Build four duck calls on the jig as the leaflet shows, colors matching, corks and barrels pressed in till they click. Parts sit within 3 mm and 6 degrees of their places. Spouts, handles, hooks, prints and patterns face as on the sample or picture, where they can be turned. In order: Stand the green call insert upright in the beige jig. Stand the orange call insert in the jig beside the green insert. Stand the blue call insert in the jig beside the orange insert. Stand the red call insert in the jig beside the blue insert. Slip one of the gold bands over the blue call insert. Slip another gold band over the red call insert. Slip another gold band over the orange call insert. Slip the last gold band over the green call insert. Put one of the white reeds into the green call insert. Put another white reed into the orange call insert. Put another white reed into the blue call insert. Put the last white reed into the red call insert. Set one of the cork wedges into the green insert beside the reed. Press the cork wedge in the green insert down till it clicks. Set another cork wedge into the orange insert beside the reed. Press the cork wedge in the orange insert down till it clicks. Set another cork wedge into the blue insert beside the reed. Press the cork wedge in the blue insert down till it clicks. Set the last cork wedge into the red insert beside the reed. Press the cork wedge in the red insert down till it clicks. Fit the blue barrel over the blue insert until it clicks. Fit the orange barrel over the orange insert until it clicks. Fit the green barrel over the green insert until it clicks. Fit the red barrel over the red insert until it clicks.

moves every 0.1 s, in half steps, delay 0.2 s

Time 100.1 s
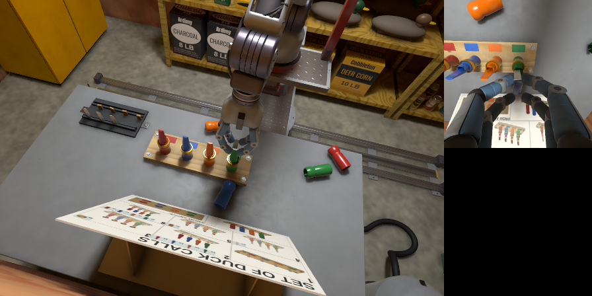C558 R518644341496599484598500480011t518487647i518513647m482513646r482487647e548528425

hold
hold
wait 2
R496506496501506499500
R495514491502510496500
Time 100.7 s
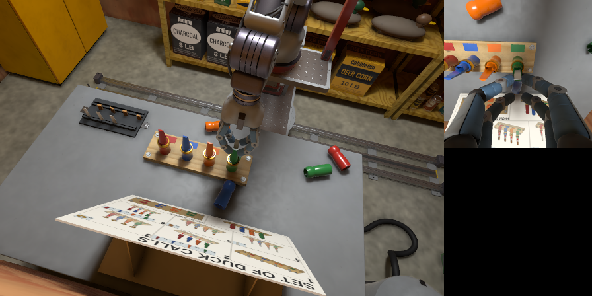C558 R518644341497599484598500480011t518487647i518513647m482513646r482487647e548528425

R496522493502508496500
R499522496
R501522499
R500520500t500500499i500499499m500501500r500499499
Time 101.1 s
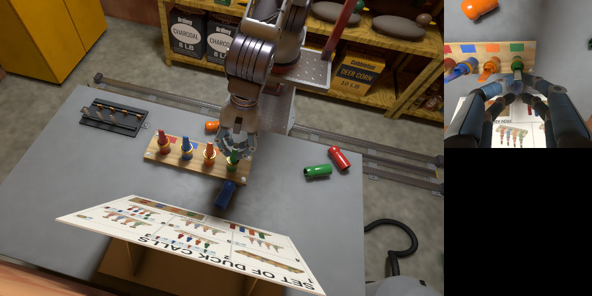C558 R517646340498599485597498475011t518487647i518513647m482513646r482487647e547529423

Rt500496499i500503499m500505500r500495499
Rt500495500i500504500r500495500
Rt500495500i500504500
R500500500t500498500
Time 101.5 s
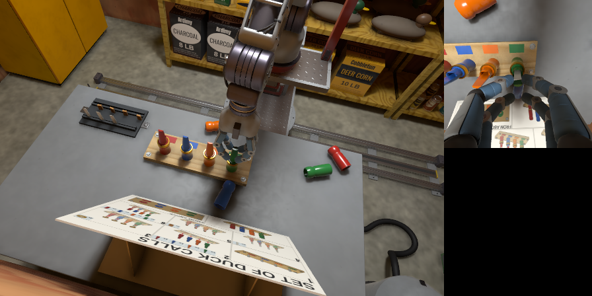C558 R517650340498599485597498475012t518486646i518514646m482514646r482486646e546531421

hold
hold
R500484500
R493466501
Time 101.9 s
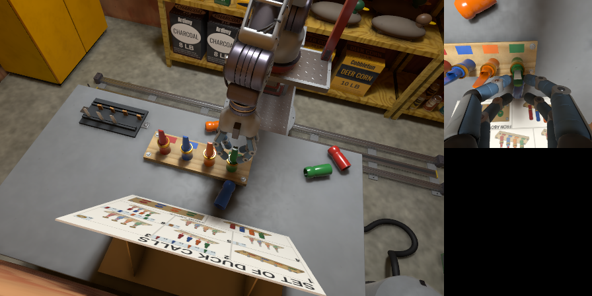C558 R517650340498599485597498475020t518482646i518518646m482518647r482482647e546531421

R467450511501500499500
R436446522504500499500
R409458533507500499500
R392478538507500499500
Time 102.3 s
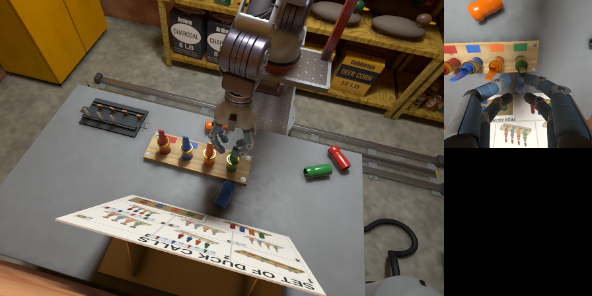C558 R513642342499599486597498475020t518482646i518518646m482518647r482482647e546529424

R381496541507500499500
R380502543508500500500
R381512541510500499500
R381514541508502500500
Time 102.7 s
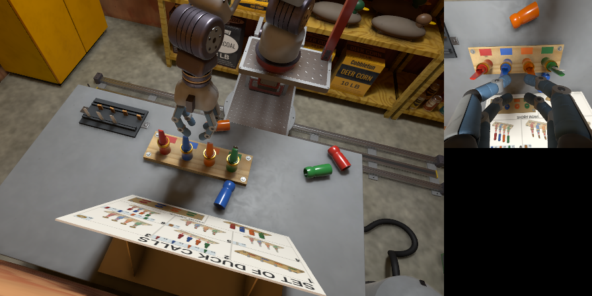C558 R490638350500600490597498475020t518482646i518518646m482518647r482482647e538530426

R381518541508502500500
R383522540508500500500
R383528540508500500500
R383528540508500500500
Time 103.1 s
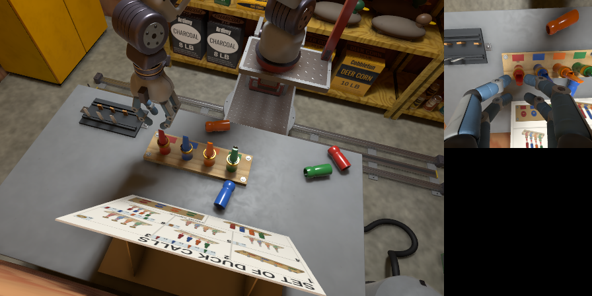C558 R465641359501600497597499474020t518482646i518518646m482518647r482482647e525536424

R386534540508500500500
R389544538507500499500
R402554534506500500500
R418562528506500500500
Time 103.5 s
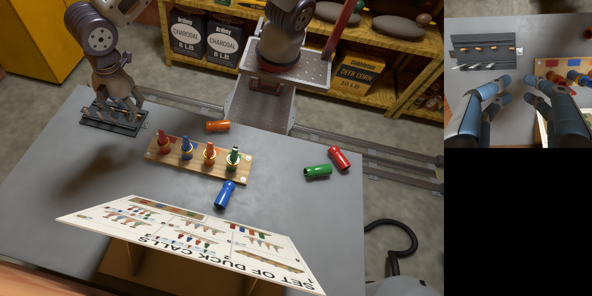C558 R440648368502600503597499474020t518482646i518518646m482518647r482482647e509545421

R448554517
R475544509
R494520503
R500508500
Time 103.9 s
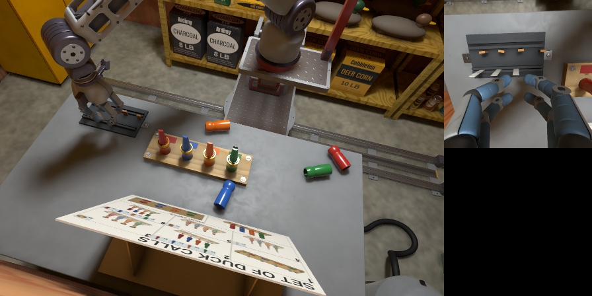C558 R425661373502600506597499474020t518482646i518518646m482518647r482482647e495559419

hold
hold
R500500500
hold
hold
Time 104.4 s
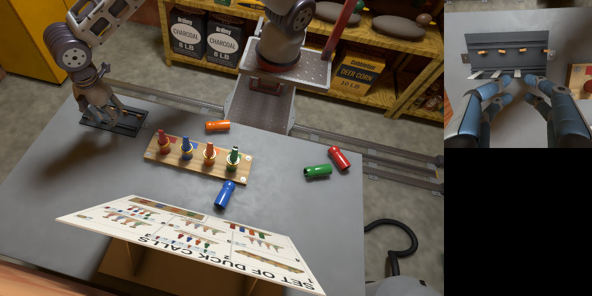C558 R425662373502600506597500474020t518482646i518518646m482518647r482482647e495559419

R500508500
R500516500500498500500
R500520500
R500518500
R500512500
hold
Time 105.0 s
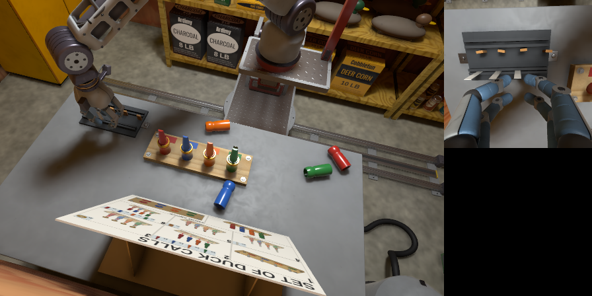C558 R425664373502600506597500475020t518482646i518518646m482518647r482482647e495560418

hold
Rt500502500i500498500m500497500r500503500
Rt500504500i500496500m500495500r500505500
hold
Rt500499500i500500501m500499500r500501500
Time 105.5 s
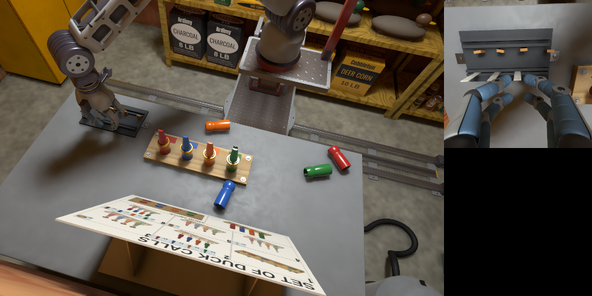C558 R425666373502600506597500475018t518483646i518517646m482517647r482483647e494560418

Rt500501500i500499500m500498499r500502499
Rm500499500r500501500
Rt500500501i500498499
Rt500499500m500499500r500502500
Rt500500499i500498500m500498500
Rt500501500i500501501m500499500r500501500
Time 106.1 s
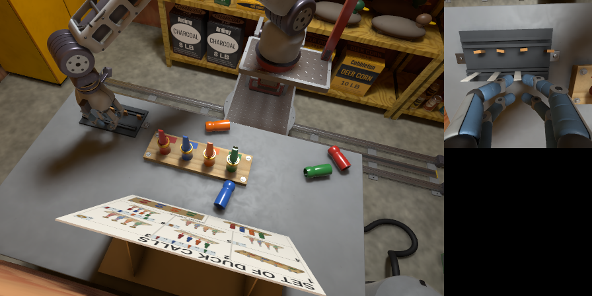C558 R425666373502600506597500475013t518485647i518514646m482513646r482487647e494560418

Ri500501500
hold
Rt500501500i500499500m500499500
Ri500499500
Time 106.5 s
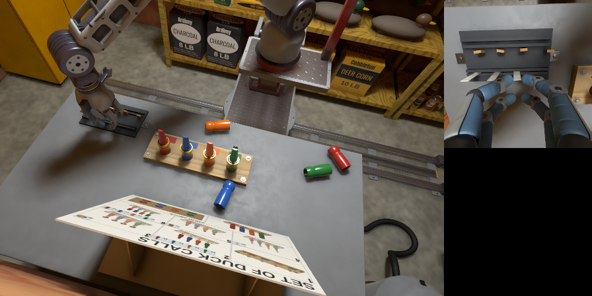C558 R425666373502600506597500475013t518485646i518514646m482512646r482488646e494560418

hold
R500490500t500501500i500499500
R500472500
R517448495r500502500
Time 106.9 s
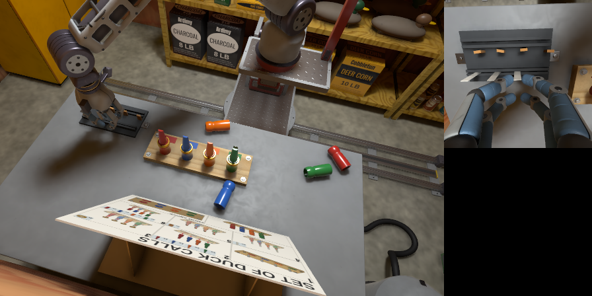C558 R425666373502600506597500475012t518486647i518514646m482511646r482488646e494560418

R543428485499500501500i500498500m500499500
R575424473494500503500t500501500
R601438463491500502500
R617456460490500501500
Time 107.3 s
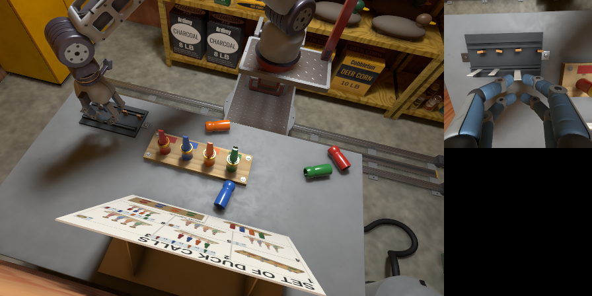C558 R429656372501600505597500475012t518486647i518514647m482511646r482489646e499554420

R623470457490500501500
R626480458490500501500t500502499
R627486456490498501500
R626490458490498501500
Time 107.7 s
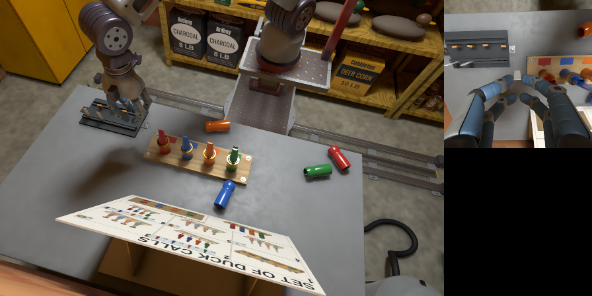C558 R452645363499600498597501475011t518486647i518513647m482510646r482490646e516541422

R626492455490500501500t500501500
R621494456490500501500
R619496459490500501500
R598500466493500501500
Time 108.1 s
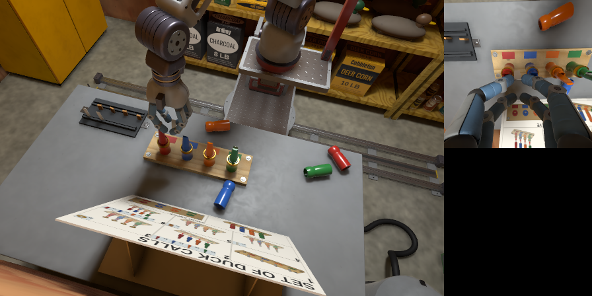C558 R479643354497600491597500476011t518487647i518513647m482510646r482490646e531533424

R568506477494500500500
R536508486
hold
hold
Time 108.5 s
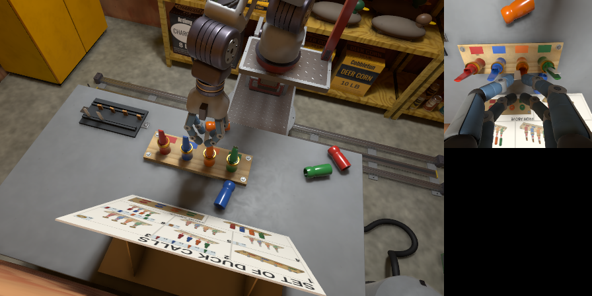C558 R499643346496599486597501475011t518487647i518513647m482510646r482490646e541529425

R499500501
hold
hold
R500500500499500501500
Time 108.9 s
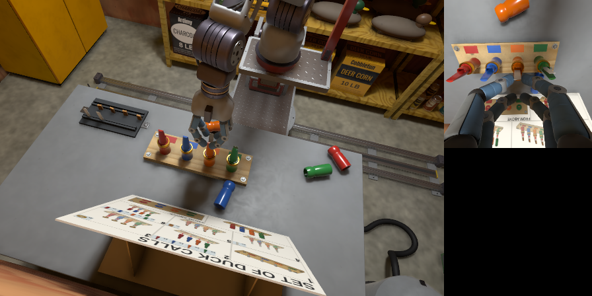C558 R501643346496599485597500476011t518487647i518513647m482510646r482490646e542529425

hold
hold
hold
R499508496500502497500
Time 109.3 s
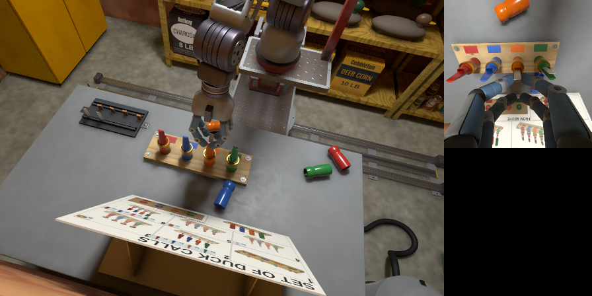C558 R501643346496599485597500476011t518487647i518513647m482510646r482490646e542529426

R496516493499504496500
R497520494
R499520499
R501522499
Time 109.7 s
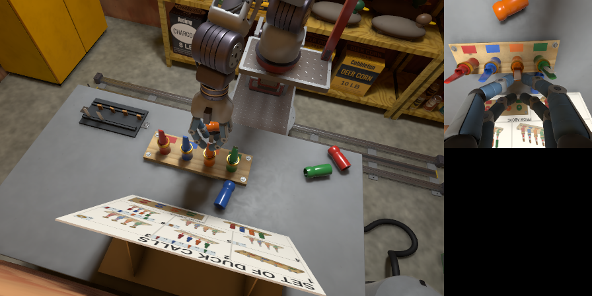C558 R501645345497599484597499474011t518487647i518513647m482510646r482490646e541530424

R499520499
Rt500501500i500499500
R500504500t500499500i500501500
Rm500501500r500499500
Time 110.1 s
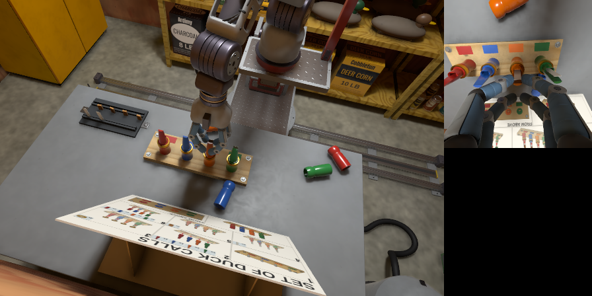C558 R501649344497599484597498474011t518487647i518513647m482510646r482490646e540531422

Rt500498500i500501500m500502500r500498500
Ri500502500
Rt500497500i500503500m500505500r500494500
Ri500504499m500506500r500493500
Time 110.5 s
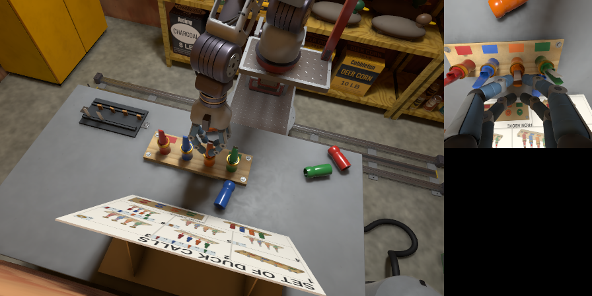C558 R501650344497599484597498474013t518485647i518514647m482511646r482490646e539531422

hold
hold
hold
hold
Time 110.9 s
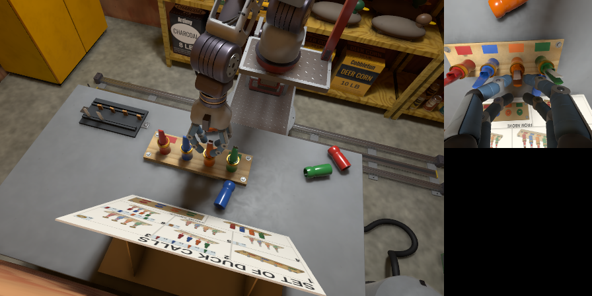C558 R501650344497599484597498474019t518482647i518518646m482516646r482483646e539531422

R499482501501500499500
R493464504i500499500
R465452512503500500500
R434454522506500500500
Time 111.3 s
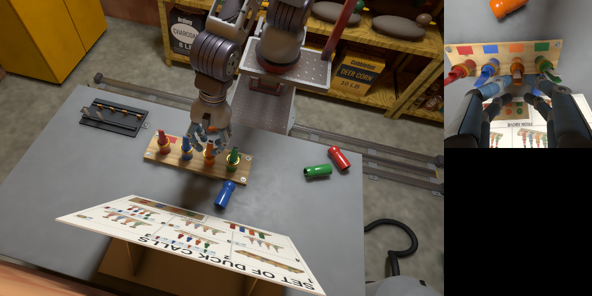C558 R501647345498599485596498474020t518482647i518518646m482517646r482482646e540531422

R403472533507500499500
R387496539509500498500
R379514541510500499500
R379522541510500499500
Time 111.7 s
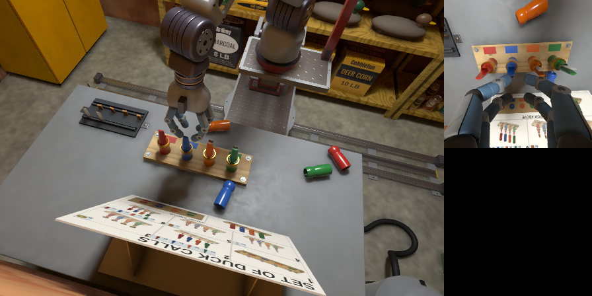C558 R485640350499599489596498474019t518482647i518518646m482517646r482482646e536531425

R380530543510500499500
R380534543510500499500
R381536541510500499500
R383538540510500499500
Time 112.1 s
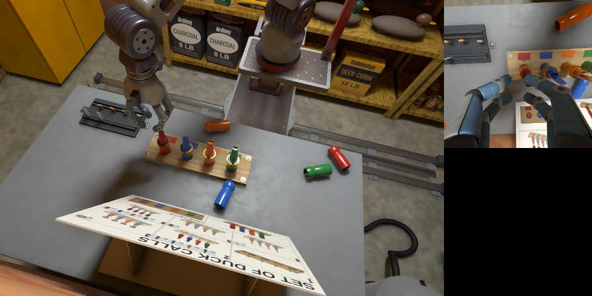C558 R460645359500600496597499474019t518482647i518518646m482517646r482482646e522538422

R383538540508500500500
R384540542508500500500
R390540539508500500500
R399540534508500500500
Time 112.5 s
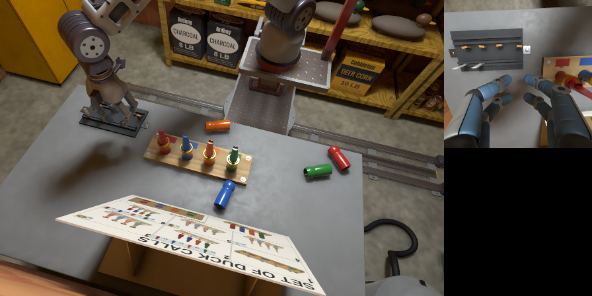C558 R435653368502600502597499474019t518482647i518518646m482517646r482482646e505549420

R426532526506500500500
R455524516503500500500
R480510507
R493504501501500501500
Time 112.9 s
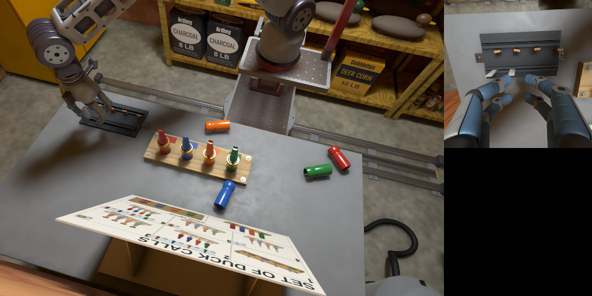C558 R416661375503600507596499474019t518482647i518518646m482517646r482482646e491564419

hold
hold
hold
hold
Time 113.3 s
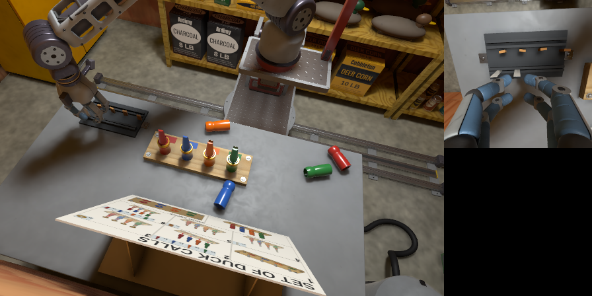C558 R415662376502600508597500474019t518482647i518518646m482517646r482482646e489566419

hold
R499508501500498500500
R498516504
R500522503
R500520500
hold
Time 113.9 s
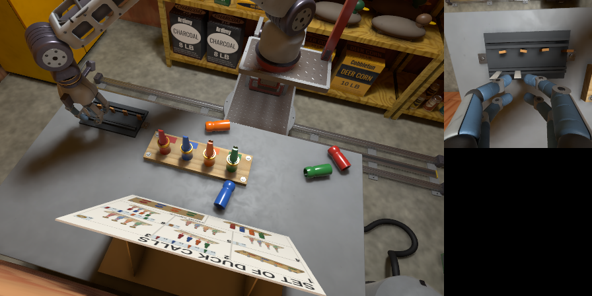C558 R414664376502600508597500475019t518482647i518518646m482517646r482482646e488567419

R500504500
Rt500503499m500499500r500501500
Rt500505499i500496500m500496500r500505500
hold
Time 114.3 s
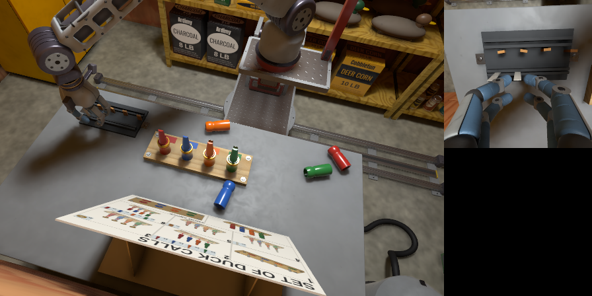C558 R415666376502600508597500475019t518482647i518518646m482517646r482482646e488568418

Rt500502500
Ri500499500r500501500
Rt500501500
Rm500499500
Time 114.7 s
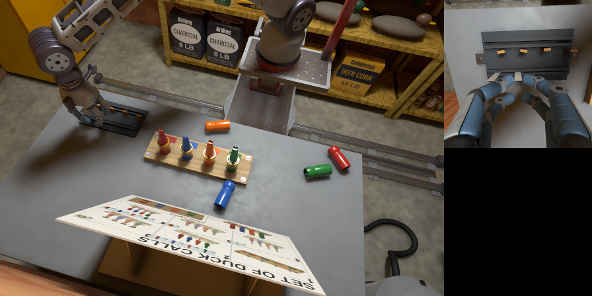C558 R415666376502600508597500475012t518487646i518514646m482514646r482486646e488568418

Rr500501500
Ri500499500
hold
Rt500501500
R500496500
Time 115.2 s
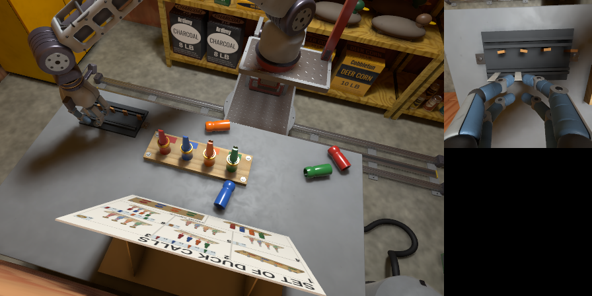C558 R414666376502600508597500475012t518487646i518515646m482513646r482487646e488568418

R500482500
R504464499m500499500
R525438491497500500500t500501500i500498500
R551420482496500501500
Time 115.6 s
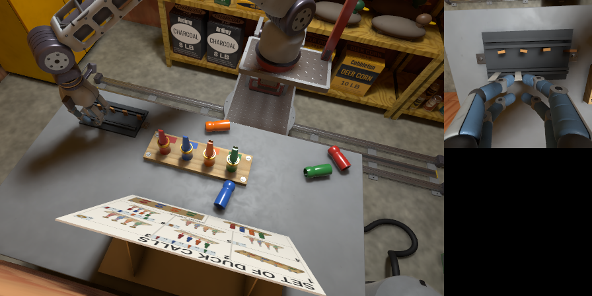C558 R414664376502600508597500475012t518487647i518515646m482513646r482487646e488567419

R580420472494498503500r500501500
R600438465491498502500t500502499i500498499
R614454460490500501500
R617466457490500501500
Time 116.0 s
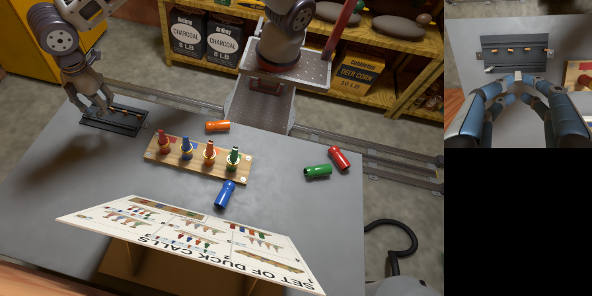C558 R424650372501600505597501475011t518487647i518514647m482512646r482488646e498555420

R619476456490500501500t500501500
R621480456489500502500
R621486456489500502500
R620488457489500502500
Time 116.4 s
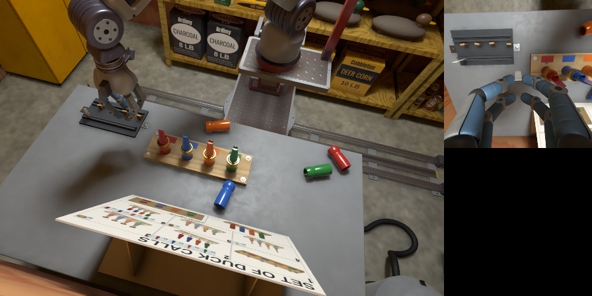C558 R449642363499600498597500475011t518488647i518514647m482512646r482488646e515541423

R616498458490500501500i500499500
R606508462490500501500
R572520473
R539522487497500500500
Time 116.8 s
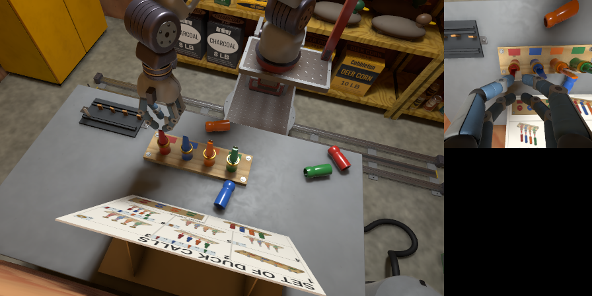C558 R474639354496599490597501475011t518487647i518514647m482512646r482488646e530533425

R516518494
hold
hold
hold
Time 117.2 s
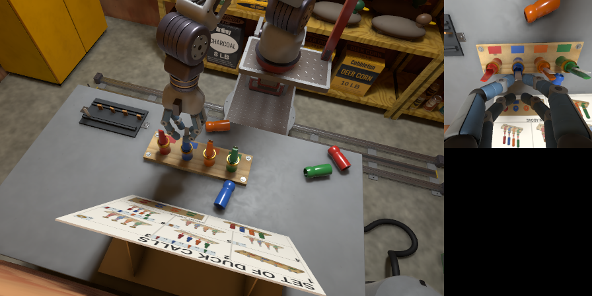C558 R485643350496599487597501475011t518488647i518515647m482512646r482488646e534532424

hold
hold
hold
R496508498500500497500
